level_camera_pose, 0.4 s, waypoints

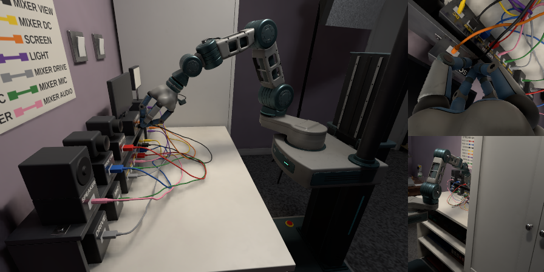R -214 259 719, -65 76 -11, 10 -6 -99, 17, tips 0 -26 156, 6 0 157, 0 11 160, -6 0 157. Base. Camera 430, 0 40 92, 100 -1 0
R446565430435576489510494401017t500500500i500500500m500500500r500500500 B500500500

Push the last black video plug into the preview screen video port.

R444565429435575489510494401002t500533479i452500451m500447446r547500451
